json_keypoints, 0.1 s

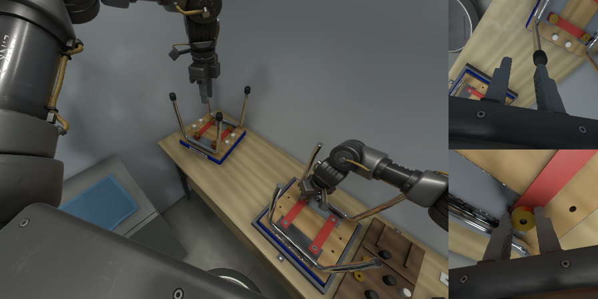R 539 -187 73, 8 2 -100, -37 93 -1, 27. L 601 250 410, 0 -1 -100, 100 -2 0, 29. Base. Camera 123 26 752, 61 21 -76, 32 -95 0
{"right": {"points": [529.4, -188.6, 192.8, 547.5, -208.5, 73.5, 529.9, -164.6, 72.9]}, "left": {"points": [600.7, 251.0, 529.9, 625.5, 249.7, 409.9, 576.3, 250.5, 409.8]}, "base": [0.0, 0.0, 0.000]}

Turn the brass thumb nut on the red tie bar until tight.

{"right": {"points": [530.2, -189.8, 191.9, 540.6, -217.9, 71.5, 537.4, -155.6, 72.9]}, "left": {"points": [600.9, 250.4, 529.9, 625.7, 249.2, 409.9, 576.4, 250.0, 409.9]}}
